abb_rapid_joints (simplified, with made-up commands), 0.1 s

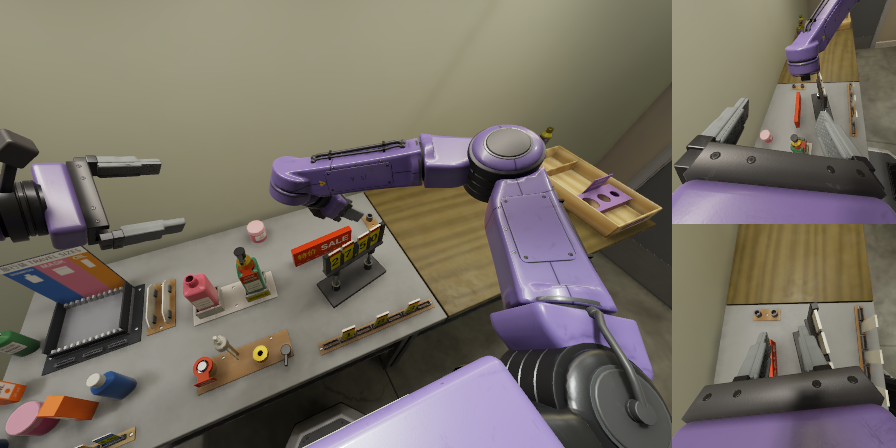R joints 104 31 69 98 20 142 87, 523 -231 1080, 11 -66 -74, -98 -17 0, 40. L joints 127 70 69 120 126 44 -72, 485 106 1280, 33 -84 -44, -90 -14 -41, 94. Torso joints 844. Base. Camera 122 -29 1555, 60 -24 -76, -37 -93 0
T_ROB_R: MoveAbsJ [104.1,30.9,69.5,97.8,20.2,141.8,86.8], v10, fine, tool0;
T_ROB_R: g_MoveTo 39.9;
T_ROB_L: MoveAbsJ [126.7,70.3,69.5,119.9,126.4,43.8,-72.4], v10, fine, tool0;
T_ROB_L: g_MoveTo 94.0;
Set_torso [843.6];
Set_base [0.0,0.0,0.0];

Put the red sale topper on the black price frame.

T_ROB_R: MoveAbsJ [96.7,18.1,70.2,79.1,19.6,138.7,87.5], v800, fine, tool0;
T_ROB_L: MoveAbsJ [126.7,70.3,69.5,120.0,126.4,43.8,-72.4], v10, fine, tool0;
Set_base [-0.1,0.0,0.0];
